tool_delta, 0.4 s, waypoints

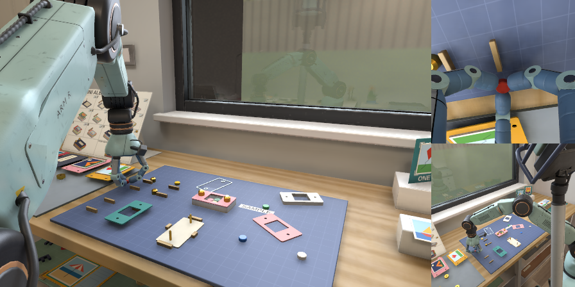R -254 318 754, 0 100 0, -94 0 -33, 13, tips 0 -15 132, 12 7 132, -13 7 132. Base. Camera 338, 0 26 97, 100 0 0

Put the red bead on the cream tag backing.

R550480448500501501487t500501499i498499499m502499499 B499500500
